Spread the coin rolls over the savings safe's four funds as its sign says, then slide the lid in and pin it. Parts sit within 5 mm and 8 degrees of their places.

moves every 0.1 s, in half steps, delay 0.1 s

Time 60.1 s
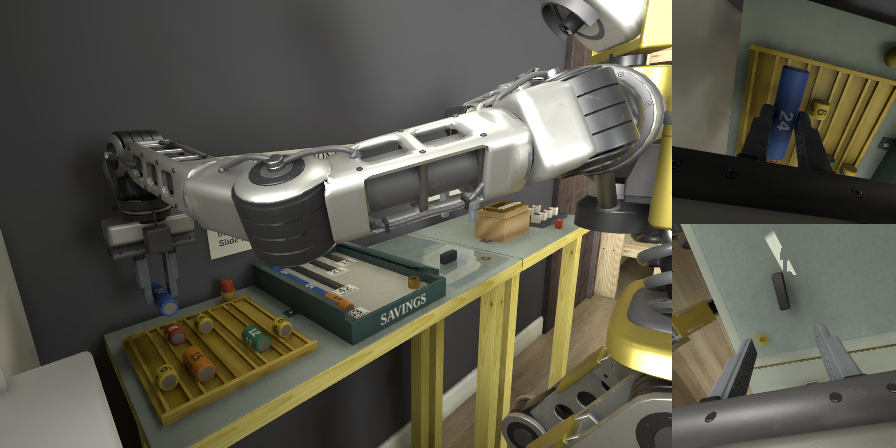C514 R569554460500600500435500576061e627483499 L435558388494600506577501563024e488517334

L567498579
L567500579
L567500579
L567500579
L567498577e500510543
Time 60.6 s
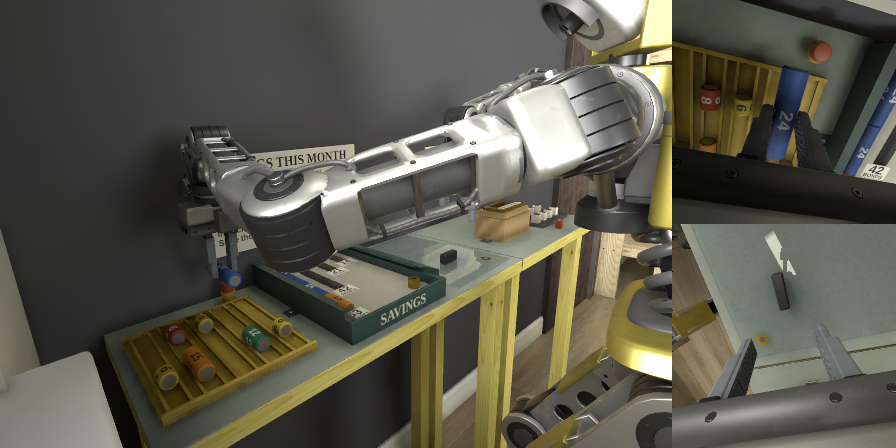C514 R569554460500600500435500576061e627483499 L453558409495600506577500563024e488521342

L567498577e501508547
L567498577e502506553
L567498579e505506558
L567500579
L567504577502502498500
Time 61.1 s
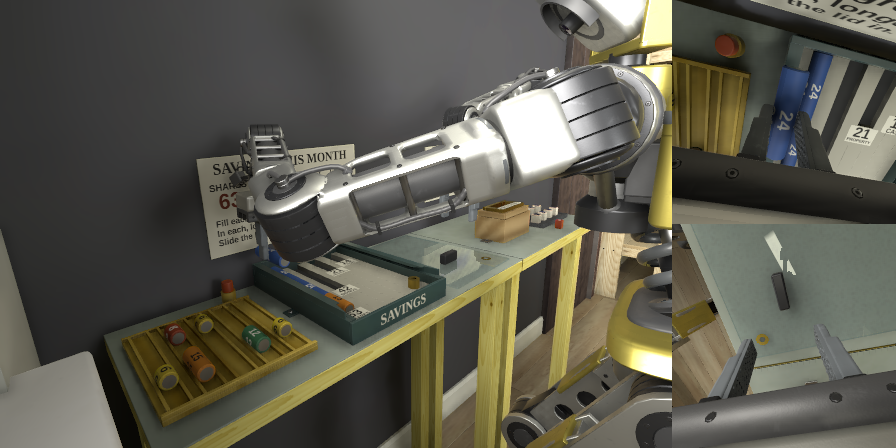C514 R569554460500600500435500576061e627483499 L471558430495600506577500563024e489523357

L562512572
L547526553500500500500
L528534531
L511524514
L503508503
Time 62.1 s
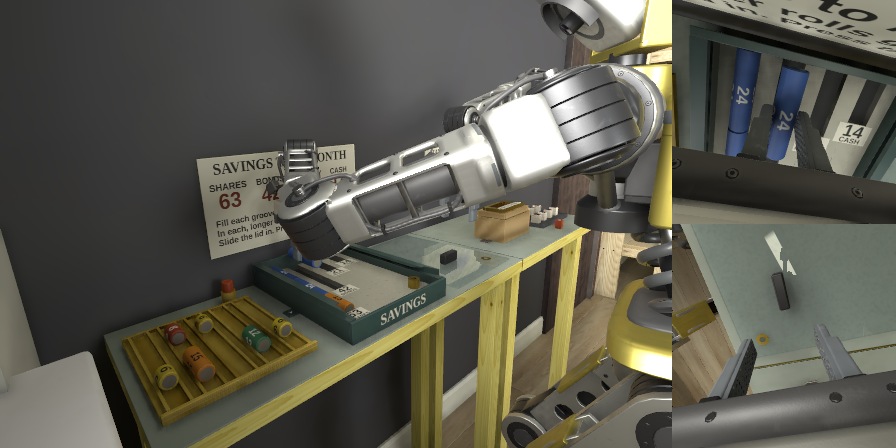C514 R569554460500600500435500576061e627483499 L480568440495600506578500563024e493528367

L497526505500502500500
L498522502
L498518500
L500510500
L500502500
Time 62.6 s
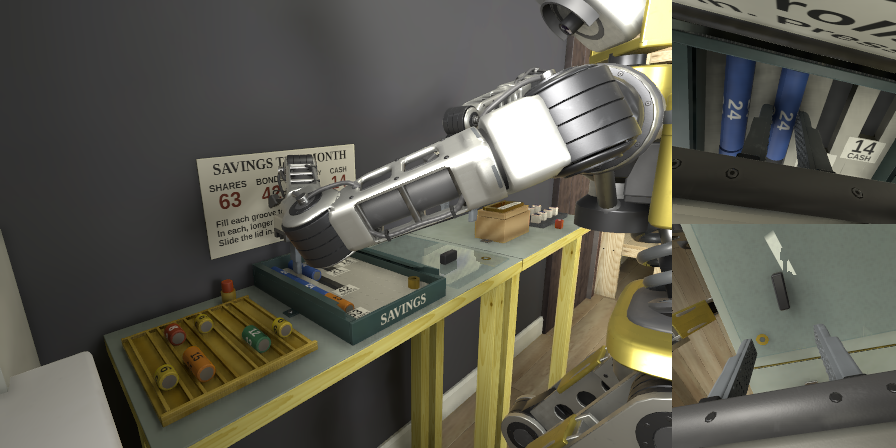C514 R569554460500600500435500576061e627483499 L479574441495600506578500562024e494530367

hold
hold
L500500498500500500510
L500500498500500500505
hold
hold
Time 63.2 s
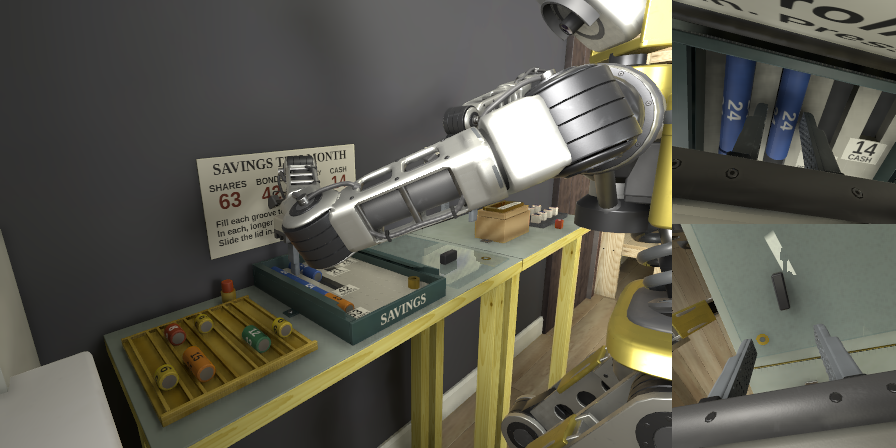C514 R569554460500600500435500576061e627483499 L479574441495600506578500563029e494530367

hold
hold
L500476502
L500450498
L494436475
L489440445500500500503
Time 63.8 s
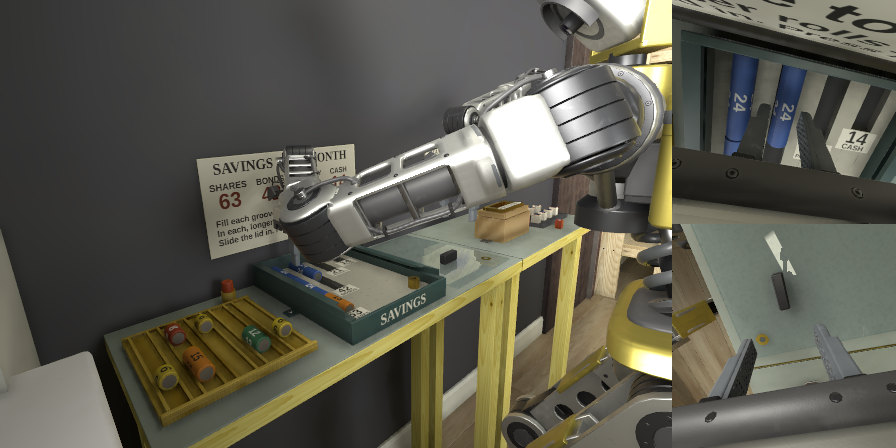C514 R569554460500600500435500576061e627483499 L478564437495600507578500562029e492528366

L484462422e479484429
L481486408
L481500400498498500500
L481502398
L479500398
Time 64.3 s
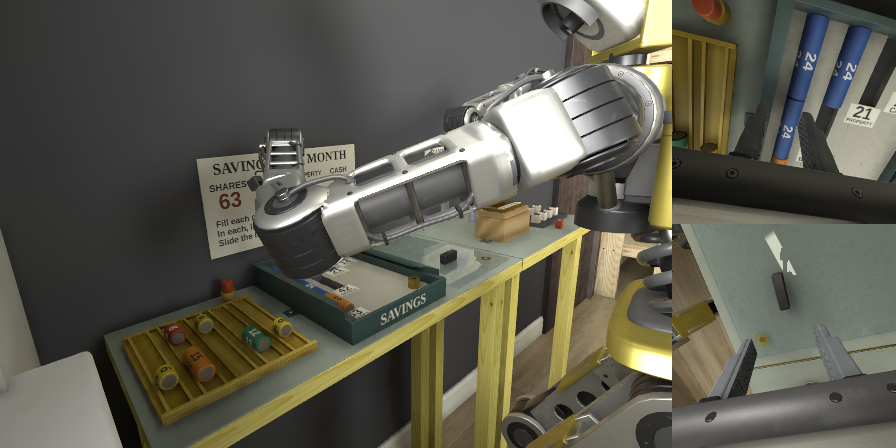C514 R569554460500600500435500576061e627483499 L474560414494600506578501563032e489525342

L479500400500500498503
L479500400
L479502400
L479504400
L480508406
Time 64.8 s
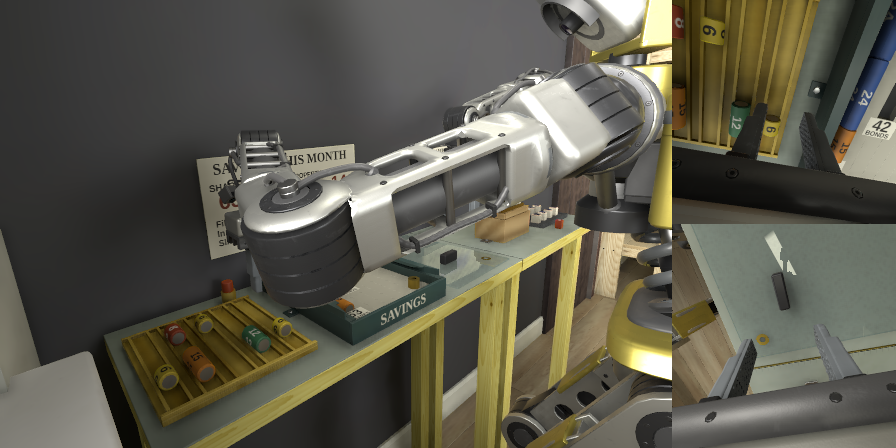C514 R569554460500600500435500576061e627483499 L467561385495600506578500563035e494519317

L485518425
L491528451
L497522476
hold
hold
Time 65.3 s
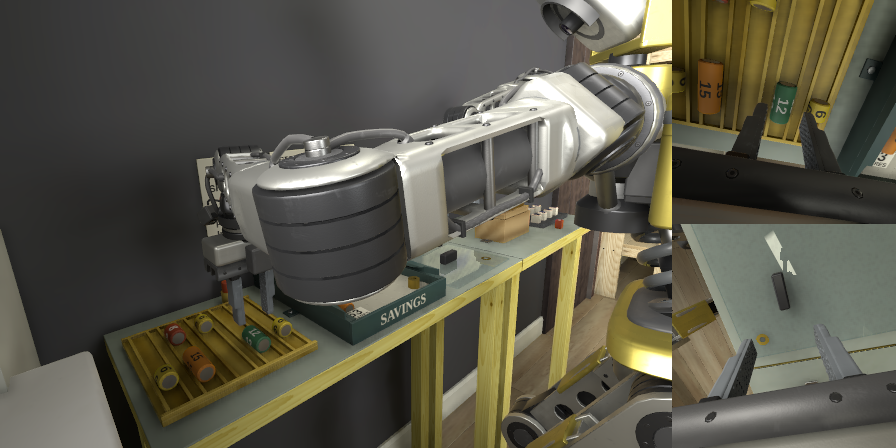C514 R569554460500600500435500576061e627483499 L466565376495600506578500563035e499513307

hold
L498500500500498502500
L498504500
L500522500
L500540500
L498544500
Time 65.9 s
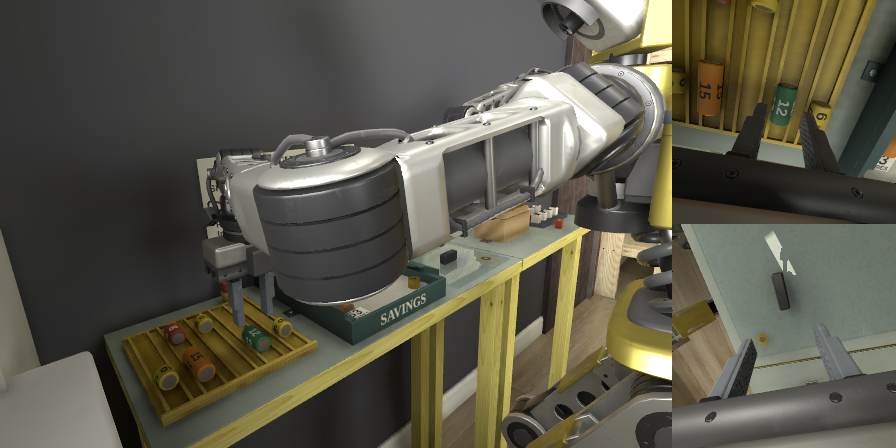C514 R569554460500600500435500576061e627483499 L466568376494600506577500564035e499514307

L498536500
L500520500
hold
hold
L500500500500500500465
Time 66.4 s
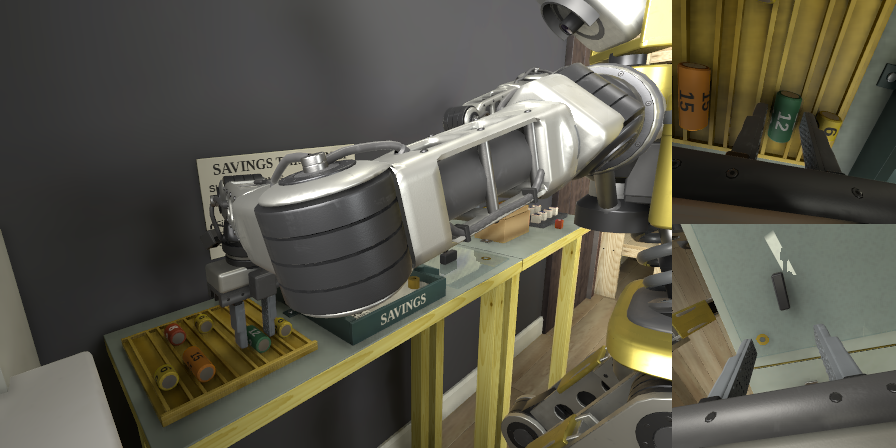C514 R569554460500600500435500576061e627483499 L465575376495600506577500564035e499515307

hold
hold
hold
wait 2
L500474500
L501444504
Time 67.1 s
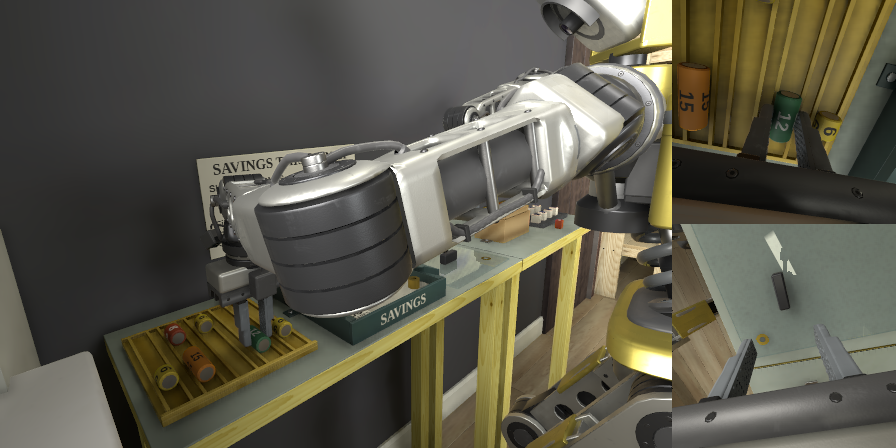C514 R569554460500600500435500576061e627483499 L465573376495600506577500564024e499515307

L511424522
L524424544
L536448568500502500500
L544478586e470532575
L549496596e471534589
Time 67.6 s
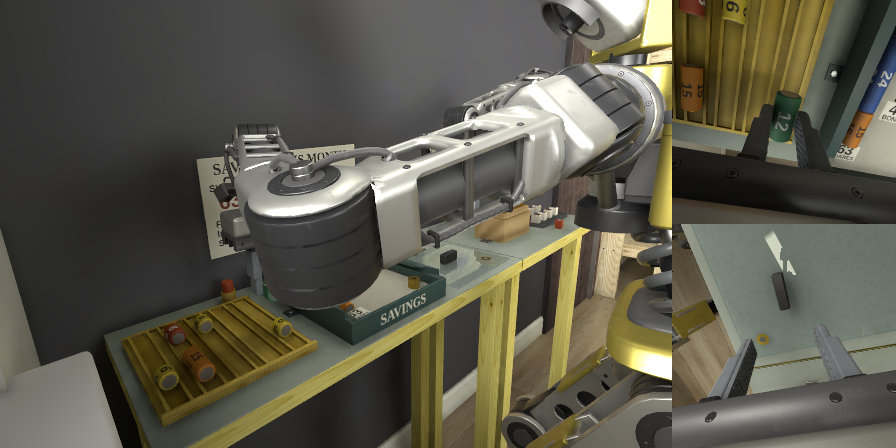C514 R569554460500600500435500576061e627483499 L473558389494600506578500563024e494519318

L549500597e477534589
L551502597e483528594
L551504595e484510592
R500500500 L549506596500502500500e491506592
L545510590e495502587
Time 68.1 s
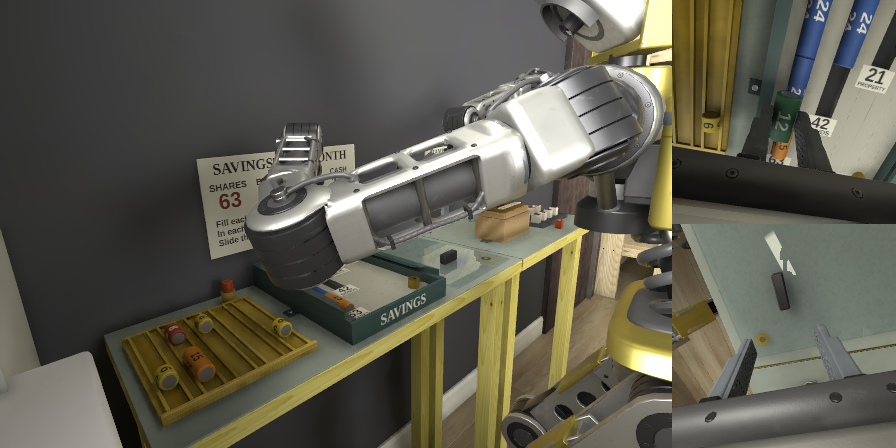C514 R569554460500600500435500576061e627483499 L486559415494600506578501563024e489524343

L536526568e499500558
L522538540e501502533
L510528518e503506512
hold
hold
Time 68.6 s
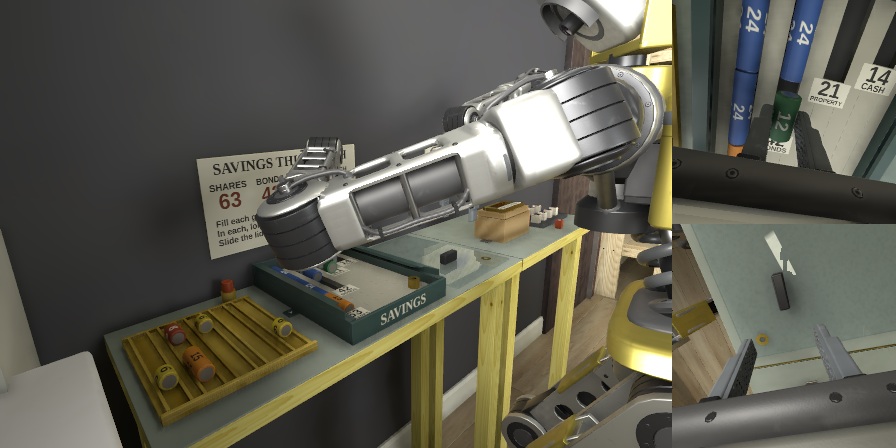C514 R569554460500600500435500576061e627483499 L491565426494600506578501563024e489525352

hold
L497512503500500498500
L495526505
L495532507
L495528505
L497524503
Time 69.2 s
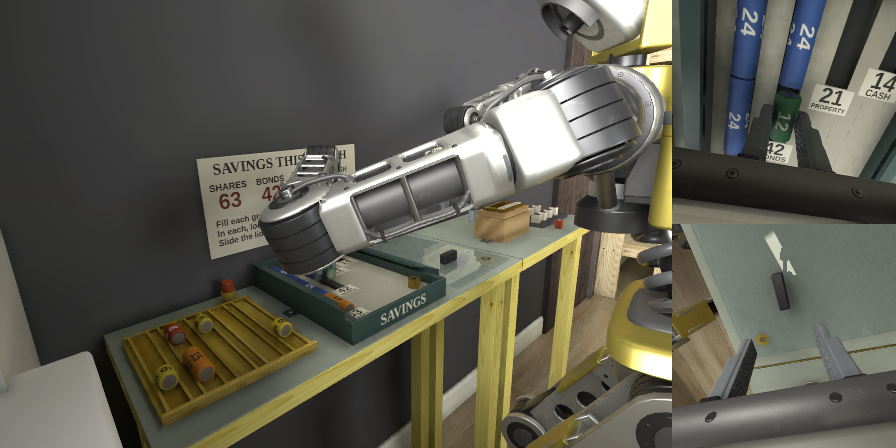C514 R569554460500600500435500576061e627483499 L490570427495600506578500562024e490527352

L500520500
hold
L500502500
hold
hold
L500500500500500500510
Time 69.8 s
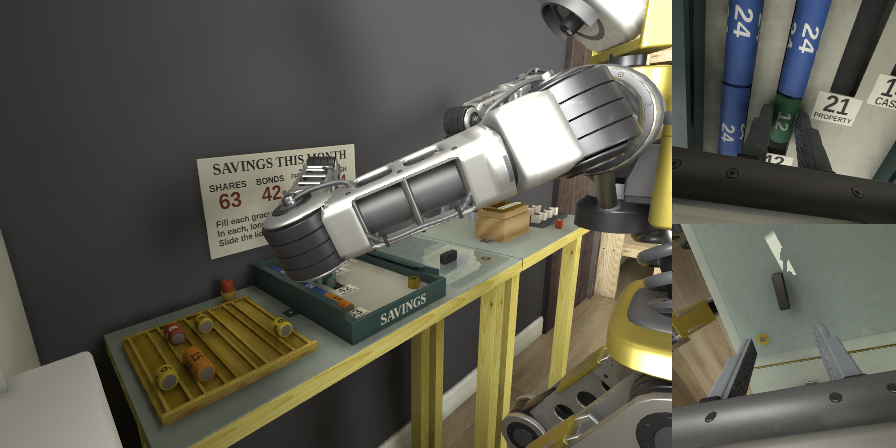C514 R569554460500600500435500576061e627483499 L490574427495600506578500563024e490528352

L500500500500500500506
hold
hold
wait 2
L500474500
L497446495
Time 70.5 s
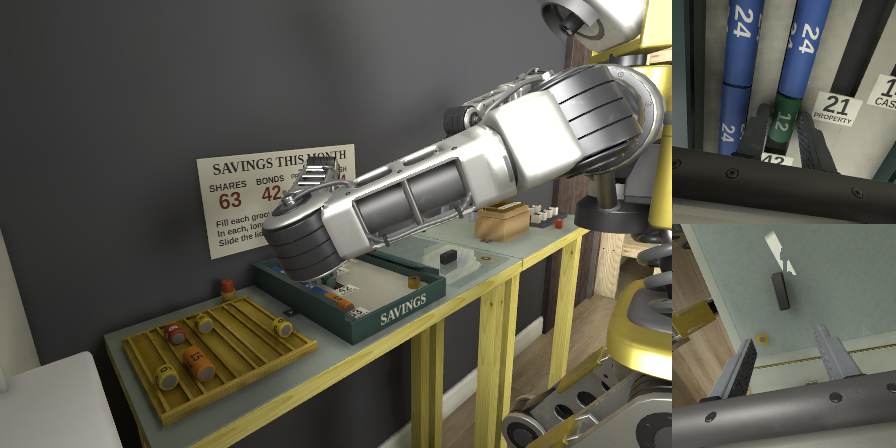C514 R569554460500600500435500576061e627483499 L490573427495600506578500563030e490528352

L489434470
L481442443500500500503
L471466418
L466490405
L465502399
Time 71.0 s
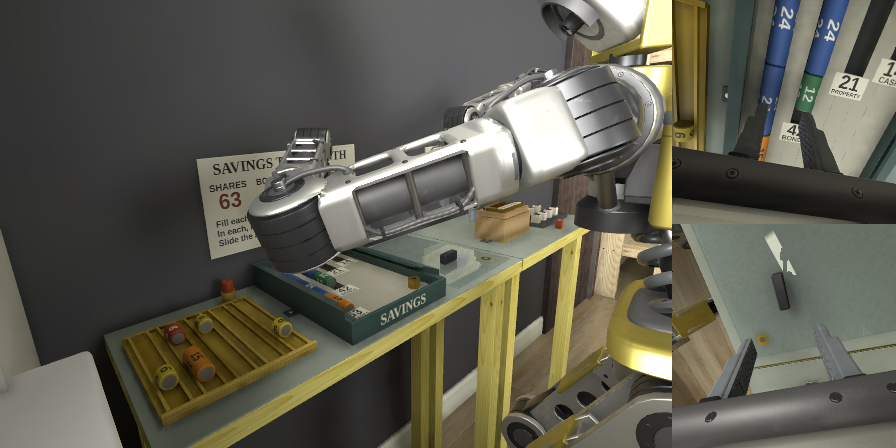C514 R569554460500600500435500576061e627483499 L485560414495600506578500563033e489522337

L465502399500498500500
L465504401
L466508405
L472520424500500500503
L482528449
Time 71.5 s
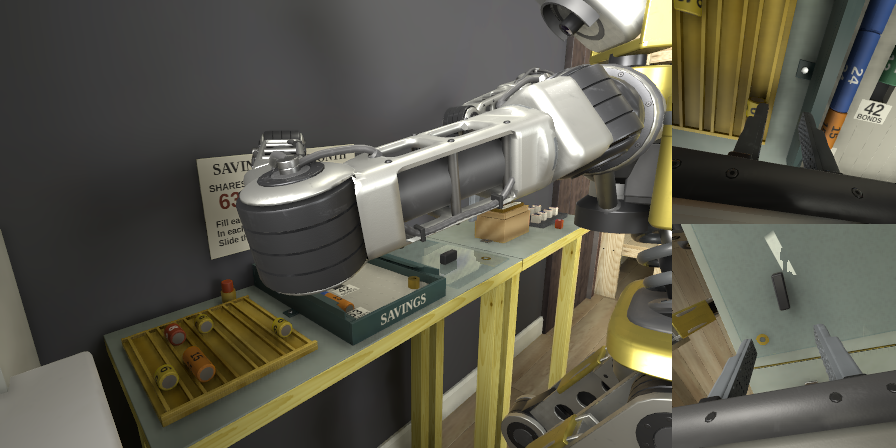C514 R569554460500600500435500576061e627483499 L475563386495600507578500563036e495514312

L492522475
hold
hold
hold
hold
hold
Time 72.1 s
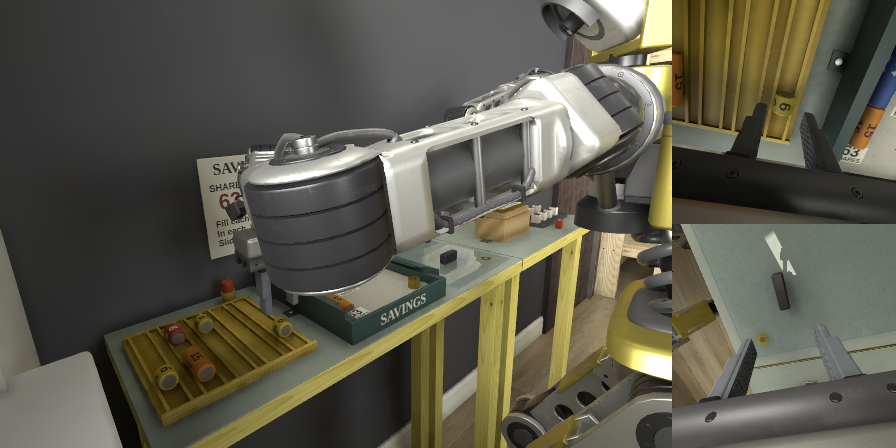C514 R569554460500600500435500576061e627483499 L474565383495600507578500563036e497513309

L500520500
L500540500498500498500
L500546500
L500536500500500500500
L502520500
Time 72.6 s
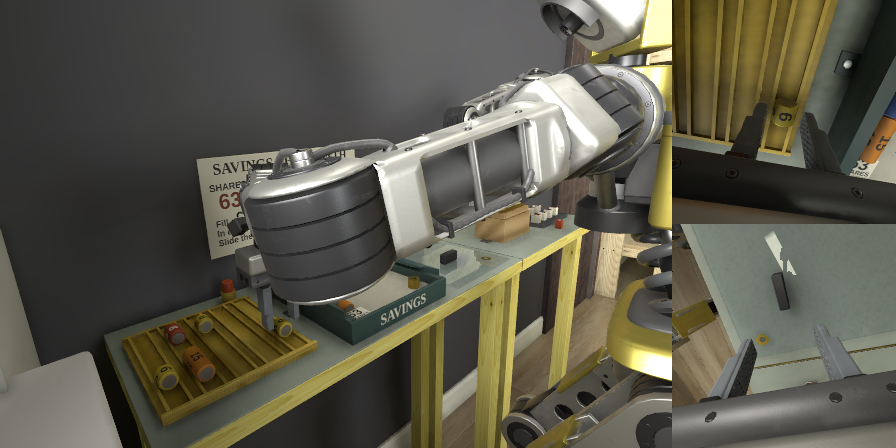C514 R569554460500600500435500576061e627483499 L474574383496600506578500563036e497515310

L500506500
hold
L500500500500500500464
hold
hold
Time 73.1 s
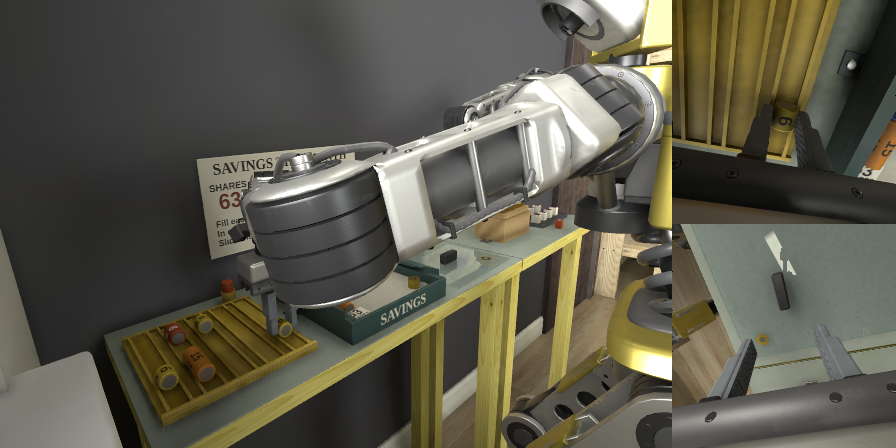C514 R569554460500600500435500576061e627483499 L474575383495600506577500563024e497516310

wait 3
L500474500
L503446503
L510426518
L523424538e482494529
L539446561
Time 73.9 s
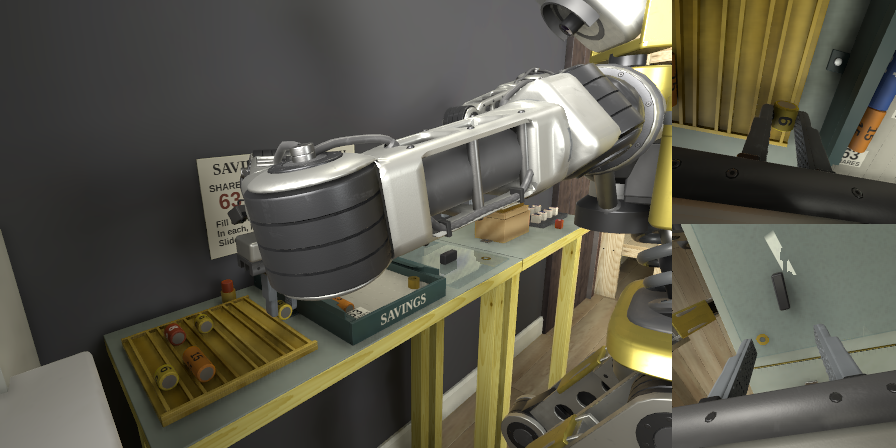C514 R569554460500600500435500576061e627483499 L477561387495600506577500563024e495514313

L551476579500502500500
L555496588
L556502590
L555508588
L552514582
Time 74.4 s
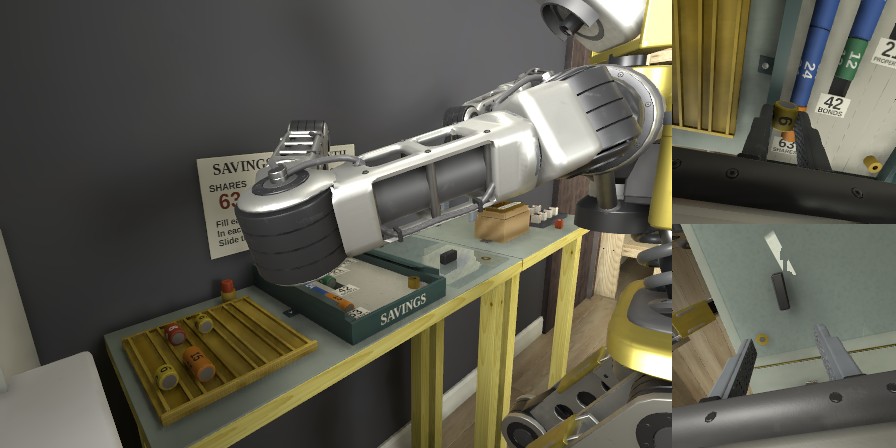C514 R569554460500600500435500576061e627483499 L491558409495600506578500563024e489521336

L541528560
L525538537
L510528516
hold
hold
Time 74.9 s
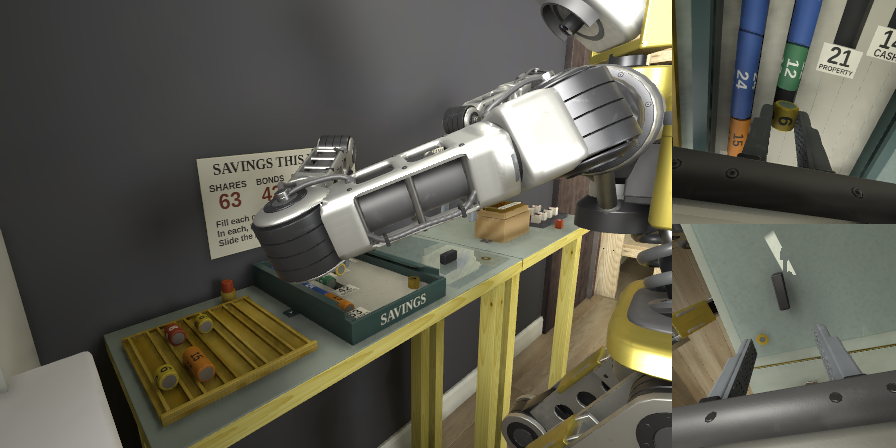C514 R569554460500600500435500576061e627483499 L497565419495600506578500563024e489526345

hold
L498514502500502502500
L495528505
L495532505
L495528505
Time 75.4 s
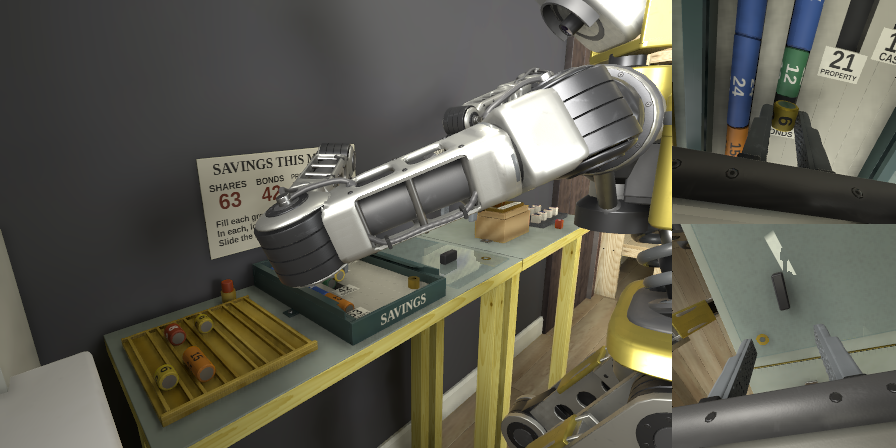C514 R569554460500600500435500576061e627483499 L496570420495600506578500562024e490528345

L498524502
L498520500
L500512500
hold
hold
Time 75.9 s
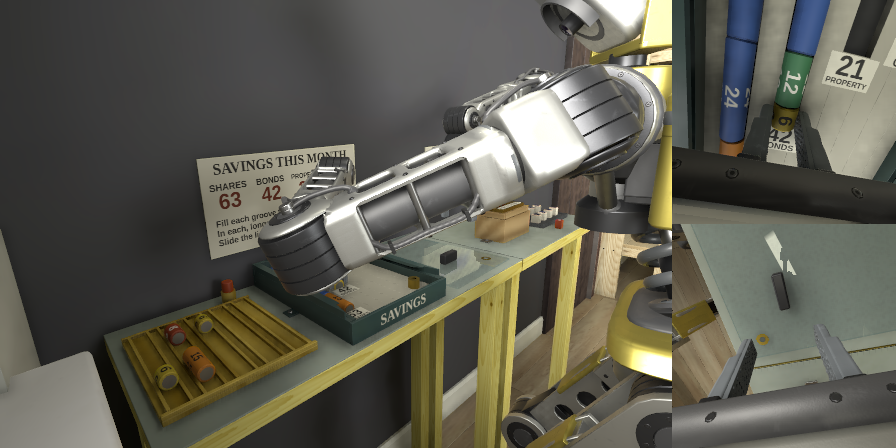C514 R569554460500600500435500576061e627483499 L496574420495600506578500562024e491529345

hold
L500500500500500500510
L500500500500500500506
hold
hold
hold
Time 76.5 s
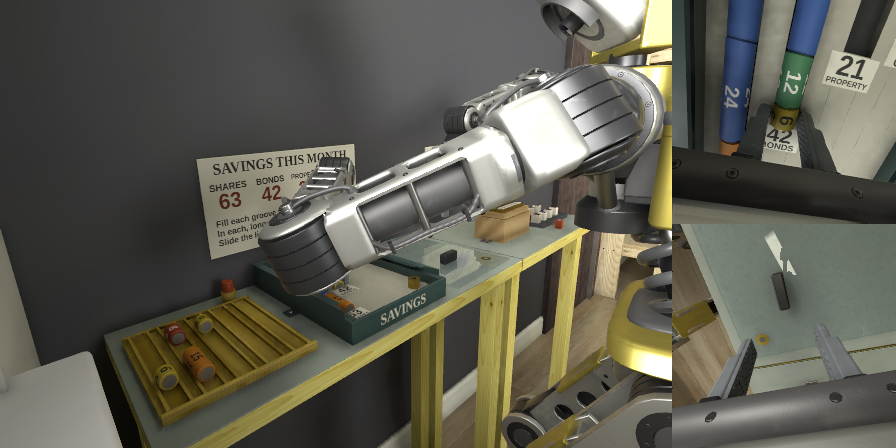C514 R569554460500600500435500576061e627483499 L496574420495600506578500562030e491529345

hold
L500470500
L497442495
L478434474
L457444446
L440466426500498500500e497460425
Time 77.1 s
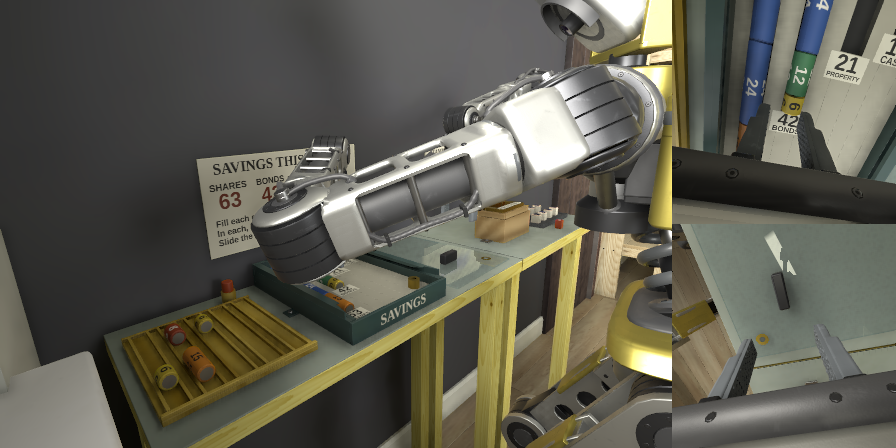C514 R569554460500600500435500576061e627483499 L490560412494600507578500562030e489524340

L432490417500498500503
L429500414
L430502411
L428500412
L428502412500498500505
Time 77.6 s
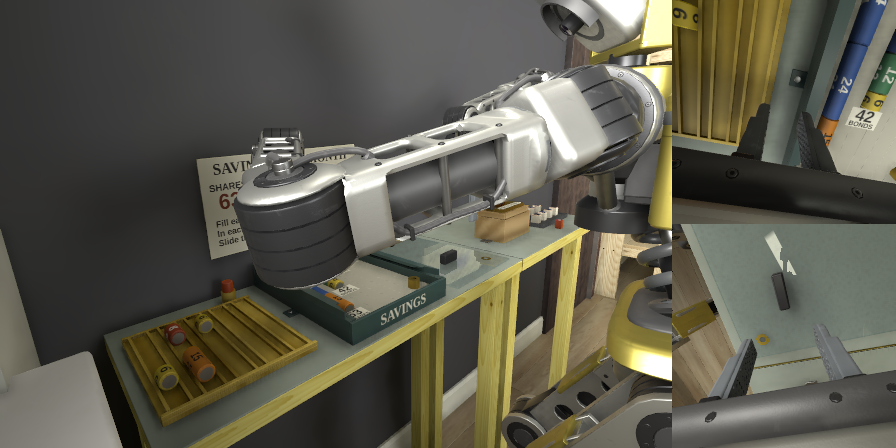C514 R569554460500600500435500576061e627483499 L473560391495600507578500563030e493515318

L429500414
L431502413
L431502413
L431506415
L445520433
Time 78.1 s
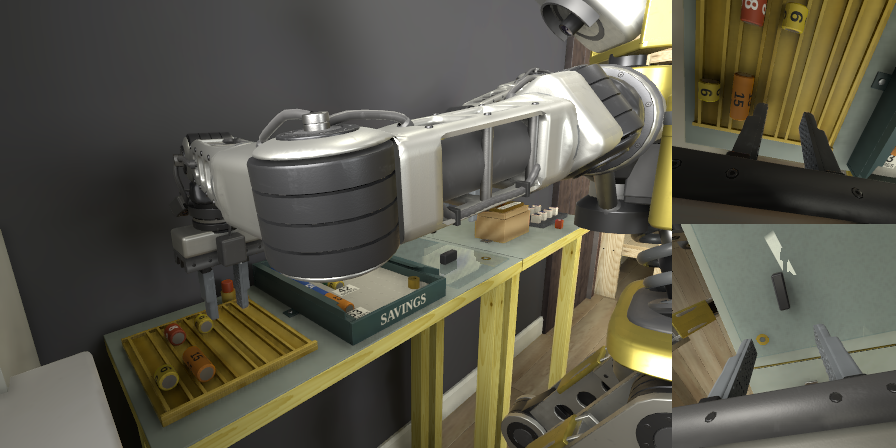C514 R569554460500600500435500576061e627483499 L454561368495600507577500563035e499509305

L463530453
L482522477
L494508493
hold
hold
hold
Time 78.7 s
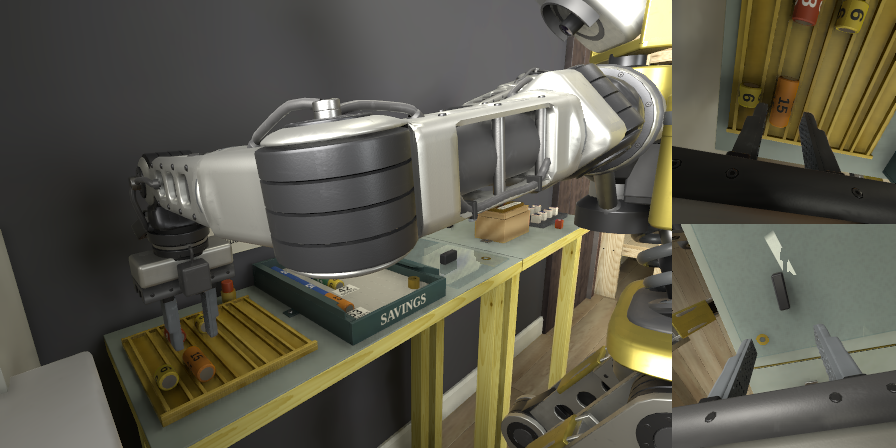C514 R569554460500600500435500576061e627483499 L449565362495600506577500563035e500508304

hold
hold
L500500502
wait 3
L500520500
L498540500
L498544498
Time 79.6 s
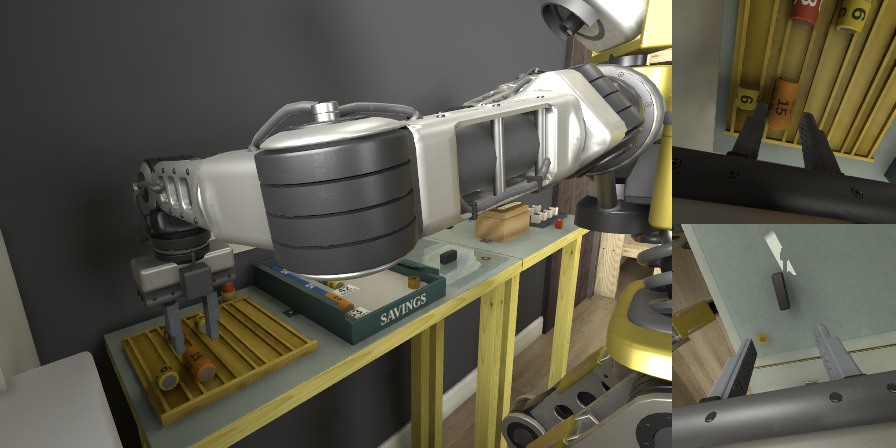C514 R569554460500600500435500576061e627483499 L449569362495600506577500563035e500509304

L498536498
L500522500
hold
hold
L500498500498500500465
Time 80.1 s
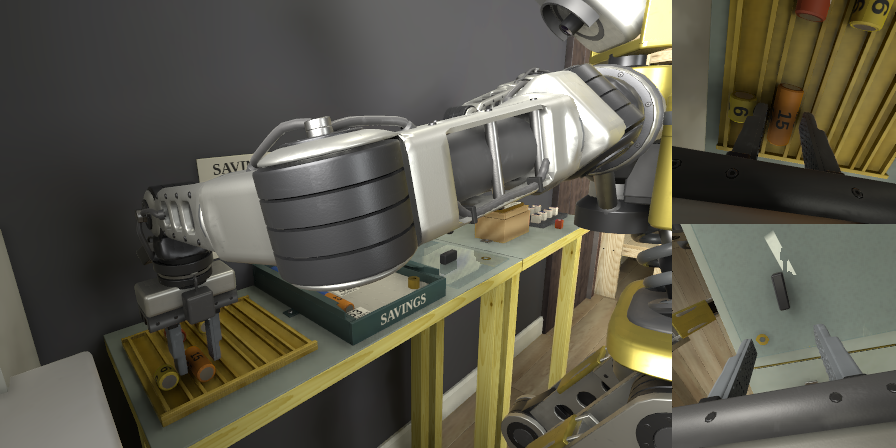C514 R569554460500600500435500576061e627483499 L449574362495600506577500563035e499510305

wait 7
L500498498
hold
hold
L500470500
L501440506
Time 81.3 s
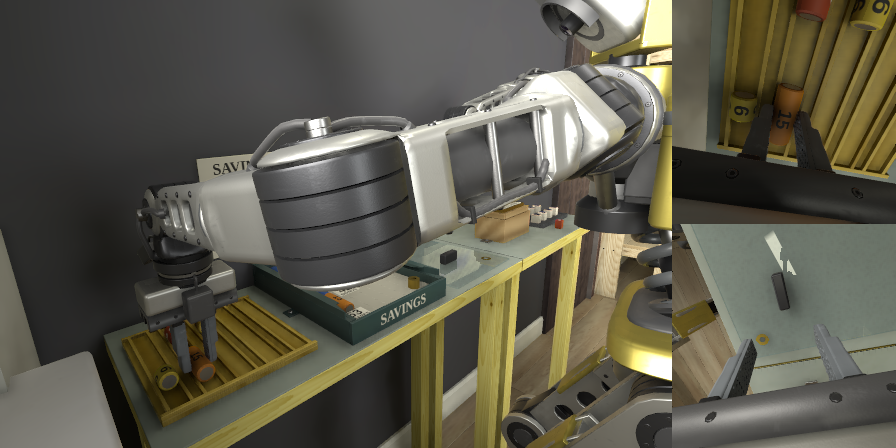C514 R569554460500600500435500576061e627483499 L449570362495600506577501563024e499510305

L511422528
L522424552
L534450578
L543480597e471520554
L545498605502500498500
